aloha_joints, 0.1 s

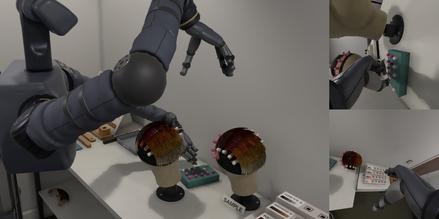R joints 130 40 -84 100 94 -97 60, 487 -148 618, 0 0 -100, 100 0 0, 96, tips 15 -12 123, 21 106 124, 4 106 125, -13 107 122, -28 104 102. L joints 49 47 -68 55 137 -51 -152, 629 310 78, 68 -20 -71, 28 96 0, 6, tips 15 -32 124, 16 -62 125, 6 -44 74, -10 -40 66, -21 -39 59. Torso joints 755. Base. Camera 189 -1001 849, 20 91 -36, 98 -21 3
[0.849, 0.827, -1.184, 0.962, 2.383, -0.889, -2.655, 0.06, 0.015, -0.032, 0.124, 0.016, -0.062, 0.125, 0.006, -0.044, 0.074, -0.010, -0.040, 0.066, -0.021, -0.039, 0.059, 2.274, 0.693, -1.470, 1.741, 1.639, -1.700, 1.056, 1.00, 0.015, -0.012, 0.123, 0.021, 0.106, 0.124, 0.004, 0.106, 0.125, -0.013, 0.107, 0.122, -0.028, 0.104, 0.102, 0.755, 0.000, 0.000, 0.000]

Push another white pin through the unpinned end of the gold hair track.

[0.848, 0.823, -1.183, 0.955, 2.382, -0.890, -2.659, 0.07, 0.015, -0.032, 0.124, 0.016, -0.061, 0.125, 0.006, -0.044, 0.075, -0.010, -0.040, 0.065, -0.021, -0.039, 0.060, 2.274, 0.693, -1.470, 1.740, 1.639, -1.699, 1.055, 1.00, 0.015, -0.012, 0.123, 0.021, 0.106, 0.124, 0.004, 0.106, 0.125, -0.013, 0.107, 0.122, -0.028, 0.104, 0.102, 0.755, 0.000, 0.000, 0.000]
